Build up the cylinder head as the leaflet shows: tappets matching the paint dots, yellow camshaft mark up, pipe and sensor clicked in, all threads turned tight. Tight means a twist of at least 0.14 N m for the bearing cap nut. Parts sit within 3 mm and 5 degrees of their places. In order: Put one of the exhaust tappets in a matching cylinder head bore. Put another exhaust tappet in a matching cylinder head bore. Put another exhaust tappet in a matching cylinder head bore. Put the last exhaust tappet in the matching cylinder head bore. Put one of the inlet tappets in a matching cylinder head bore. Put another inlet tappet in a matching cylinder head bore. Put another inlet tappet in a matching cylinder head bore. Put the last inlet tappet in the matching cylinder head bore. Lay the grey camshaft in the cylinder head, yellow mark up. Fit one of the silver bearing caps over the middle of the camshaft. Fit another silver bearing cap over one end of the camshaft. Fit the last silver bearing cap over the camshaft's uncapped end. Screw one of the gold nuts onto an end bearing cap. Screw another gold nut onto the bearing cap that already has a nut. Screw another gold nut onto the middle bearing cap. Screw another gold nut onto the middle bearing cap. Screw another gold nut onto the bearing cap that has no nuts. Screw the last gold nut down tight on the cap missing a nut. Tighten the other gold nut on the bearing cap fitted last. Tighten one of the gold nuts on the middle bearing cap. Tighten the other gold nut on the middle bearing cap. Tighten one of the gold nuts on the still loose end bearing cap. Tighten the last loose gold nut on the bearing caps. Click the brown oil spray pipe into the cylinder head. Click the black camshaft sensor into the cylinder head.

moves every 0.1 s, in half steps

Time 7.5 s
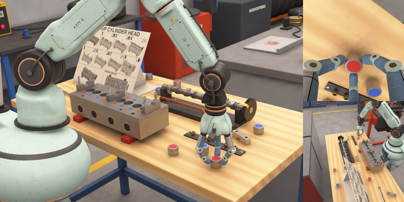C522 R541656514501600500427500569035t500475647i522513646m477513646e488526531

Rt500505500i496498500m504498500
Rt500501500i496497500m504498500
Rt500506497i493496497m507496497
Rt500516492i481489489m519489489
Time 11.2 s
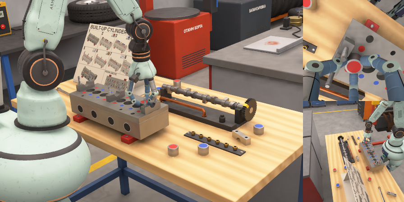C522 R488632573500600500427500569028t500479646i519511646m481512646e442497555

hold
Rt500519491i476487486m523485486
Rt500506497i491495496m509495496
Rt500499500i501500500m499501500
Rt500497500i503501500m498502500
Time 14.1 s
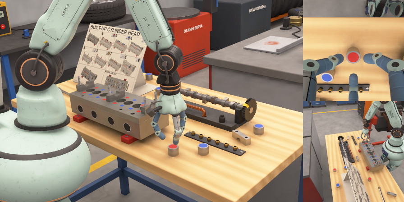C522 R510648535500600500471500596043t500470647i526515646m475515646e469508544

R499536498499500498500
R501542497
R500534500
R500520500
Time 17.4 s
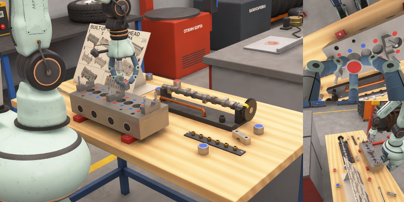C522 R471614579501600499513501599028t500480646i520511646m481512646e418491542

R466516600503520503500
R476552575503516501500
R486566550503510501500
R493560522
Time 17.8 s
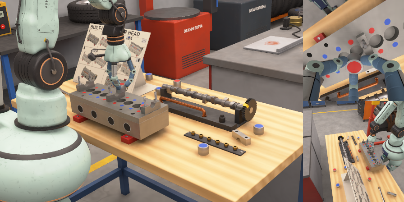C522 R466624593501600499523501597028t500480646i520511646m481512646e428493550

R498540505
R500516500
hold
hold
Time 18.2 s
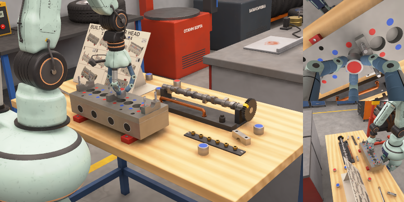C522 R466627593500600500523500597028t500480646i520511646m481512646e432494554

R497514503
R493526505
R495524504
R498516501
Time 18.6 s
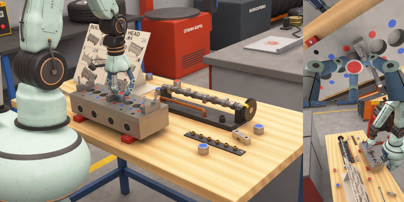C522 R465632594500600500523500597028t500479646i520511646m481511646e434495557

R500508500
hold
hold
R500500500
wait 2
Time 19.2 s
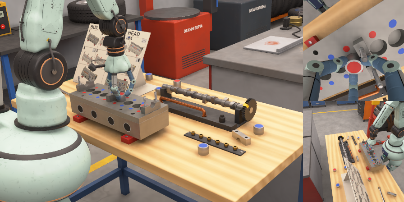C522 R465632594500600500523500597028t500479646i519512646m480511646e435496558

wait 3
R500500500
hold
Rt500523488i471482481m531483480
Rt500512495i485491492m516491492
Rt500499500i500500501m500500501
Rt500498500i502501500m498501500
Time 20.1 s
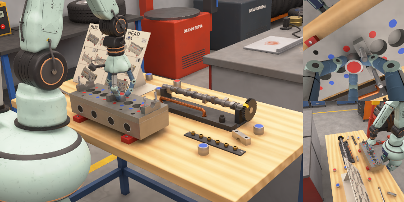C522 R465632594500600500523500597031t500477646i520512646m478512647e435496558

Rt500496500i504502500m497502500
Rt500494500i506503500m496503499
Rt500494500i506503501
Ri506503501
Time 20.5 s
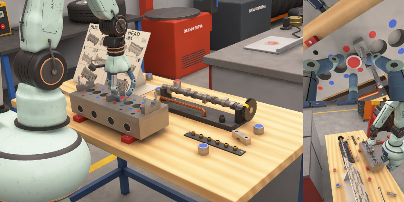C522 R465632594500600500523500597042t500471646i524514646m475514646e435496558

Ri506503501
R500488500
R500468500i505502501
R495444508i500499500
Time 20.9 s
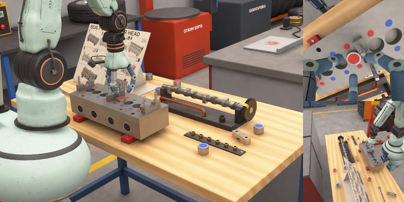C522 R465627594500600500523500597047t500470646i530517647m474515646e432495555

R485422524i497498500
R475430554
R462464582
R452492603
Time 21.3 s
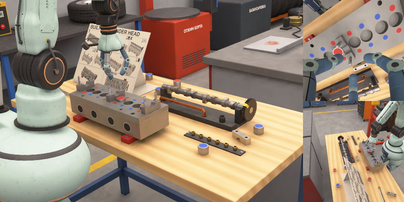C522 R459615608501600500523500597044t500470646i526515647m474515646e427493550

R450506610
R448512608
R448514608
R446514609
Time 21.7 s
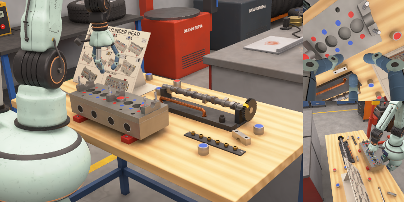C522 R448618631501600499523501597044t500470646i526515647m474515646e431497565

R448514608
R450520608
R449530606
R455548597
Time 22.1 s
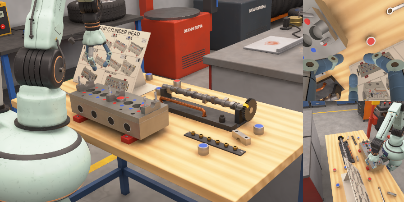C522 R437623654501600499523501597044t500470646i526515647m474515646e430505584

R462570582503502501500
R470588564
R480596539
R490586521
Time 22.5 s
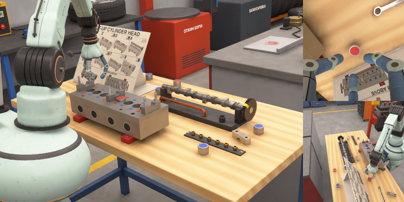C522 R431641666501600499524501597044t500470646i526515647m474515646e429518601

R496564508
R500538500
R500516500
hold
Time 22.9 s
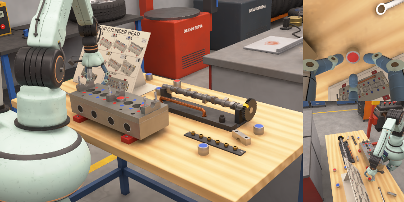C522 R431648667500600500524500597044t500470646i526515647m474515646e429523605

hold
R500504500
R499518498
R501534497
R502538499501498502500
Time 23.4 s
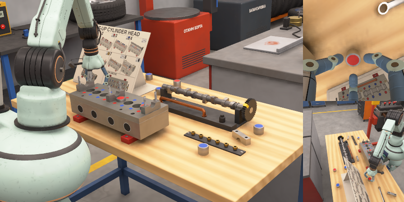C522 R431652666500600500523500597044t500470646i526515647m474515646e429525607

R500534500
R500520500500500500500
hold
hold
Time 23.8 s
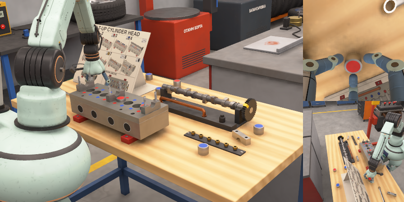C522 R431657666500600500523500597044t500470646i526515647m474515646e430527609

hold
Rt500504500i495498500m504498500
hold
Rt500504500i495497500
Rt500504500i495497500m504498500
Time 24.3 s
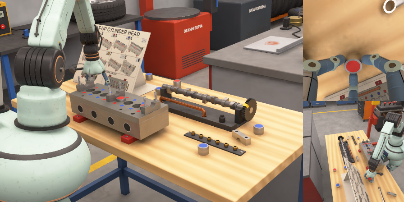C522 R431657666500600500523500597036t500474646i522513647m477513646e430527609

Rt500504500i496497500
Rt500502500i499499499m504498500
Rt500504498i493496497m506497498
Rt500515494i480489490m518490491
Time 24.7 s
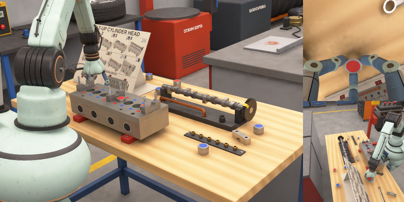C522 R431657666500600500523500597031t500476646i520511647m480512647e430527609

Rt500519491i475486485m523487486
Ri477486486m522487487
R500488500
R499466498
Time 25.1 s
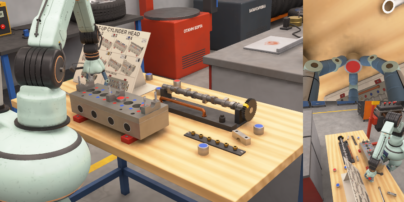C522 R431655666500600500523500597028t500477646i518511646m480511646e430527609

R499438496
R499412492t500519491i476485485m523487486
R502398482t500521489i474484482m526485483
R502390471t500524488i471482480m529484481
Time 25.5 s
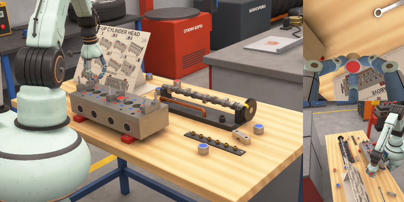C522 R431635664500600501523499597028t500477646i518511646m481511646e429516599

R503394454t500525487i470481479m530483480
R503404437
R504420418
R507438404
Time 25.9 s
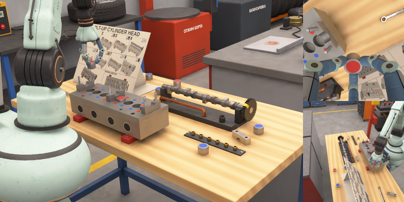C522 R432615648500600501523499597028t500478646i518511646m481511646e428503580

R507462395
R507490391
R507526408
R503562439
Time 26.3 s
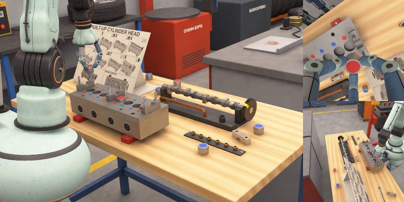C522 R433616627500600501523499597028t500477646i518511646m481511646e427495562

R502574470
R500562489
R501538497
R501514497
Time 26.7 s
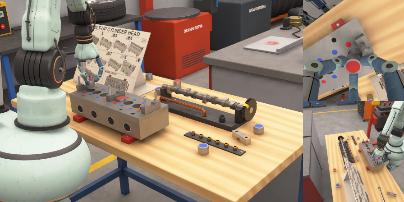C522 R434628625500600500523500597028t500477646i518511646m481511646e429498568

R499502498
hold
hold
R496510506
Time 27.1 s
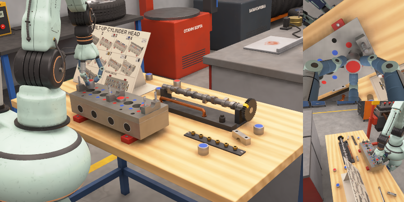C522 R433628625500600500523500597028t500477646i518511646m481511646e429498569

R493522509
R496522506
R499516503
Rm529482480
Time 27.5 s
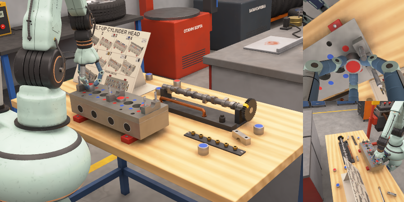C522 R432632626500600500523500597028t500477646i518511646m481511646e429500573

R500502500
hold
hold
R500500500
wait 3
Rt500516493i481488490m519488490
Rt500503499i496498499m504498499
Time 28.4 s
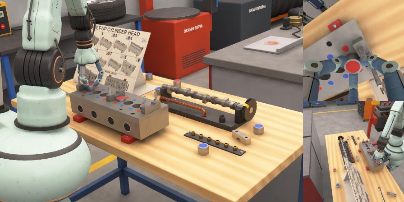C522 R432632626500600500523500597028t500477646i518511646m480511646e429500573

Rt500498500i501501500m499501500
Rt500497500i503502500m497502500
Rt500495500i506503500m496503500
Rt500495500i507504500m496503500
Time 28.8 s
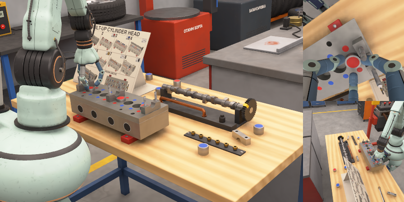C522 R432632626500600500523500597038t500472646i522513646m476513646e429500573

Rt500497500i508504500m497502500
Ri506503501
R500492500i504502501
R500472500i503501501
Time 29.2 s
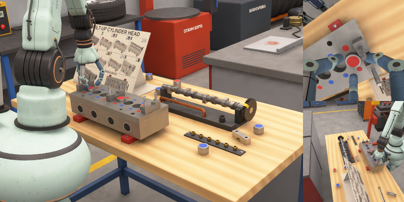C522 R432631626500600500523500597045t500470646i528516647m474515646e429499572

R500448500i499499500
R499426498i498499500
R499422498i497499500
R497436499
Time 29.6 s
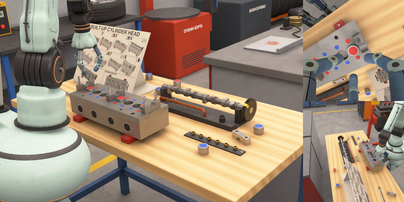C522 R432615626500600501523499597044t500470646i527515647m474515646e427495561

R498458501
R501482502
hold
hold
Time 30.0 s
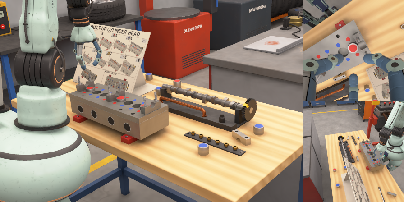C522 R432611626500600500523500597044t500470646i526515647m474515646e426494557

hold
B500501500
B501504500
R500500500 B502509500
B503515500
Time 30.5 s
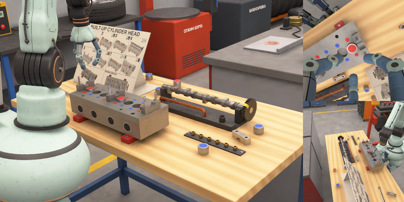C522 R432611627500600500523500597044t500470646i526515647m474515646e425494559

B503520500
B504524500
B505528501
B506532501
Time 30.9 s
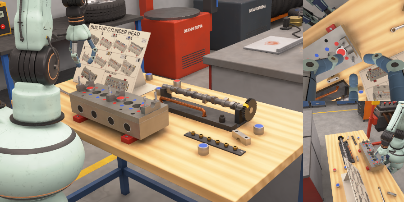C522 R425611636500600500523500597044t500470646i526515647m474515646e419494567

B506534500
R498500501 B507535500
B507535500
B506535500
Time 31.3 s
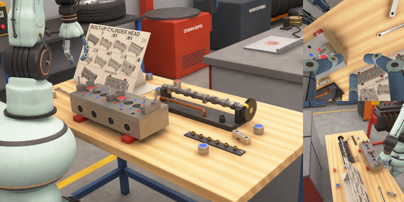C522 R416611648500600500523500597044t500470646i526515647m474515646e410494580

B506535500
B506533501
B506529501
B505526500
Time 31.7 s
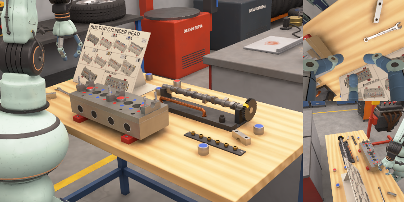C522 R407611661500600500523500597044t500470646i526515647m474515646e401494592

B504521500
B503517500
B502512500
B501506500
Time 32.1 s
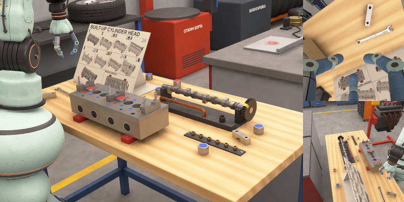C522 R402611667500600500523500597044t500470646i526515647m474515646e396494598

hold
hold
hold
hold
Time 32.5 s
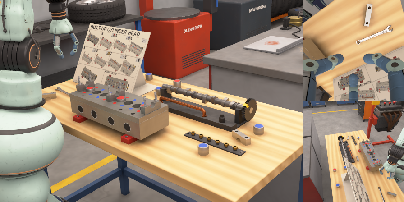C522 R402611667500600500523500597044t500470646i526515647m474515646e396494599

hold
hold
hold
R500478500
